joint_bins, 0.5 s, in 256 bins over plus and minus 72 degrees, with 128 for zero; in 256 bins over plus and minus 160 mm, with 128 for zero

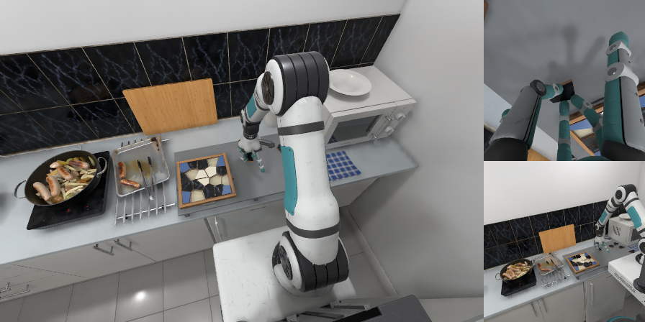R joints 1 37 107 0 35 -93, 575 -8 127, 0 0 -100, -5 100 0, 21, tips 0 -18 147, 100 -33 140, 11 16 147, -11 15 146, -100 -33 140. Torso joints 861. Base. Camera 14 169 898, 57 -14 -81, -24 -97 0

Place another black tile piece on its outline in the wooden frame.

104 120 146 129 117 143 9 128 128 128 128 128 128 128 128 128 128 128 128 128 128 128 128 128 128 128
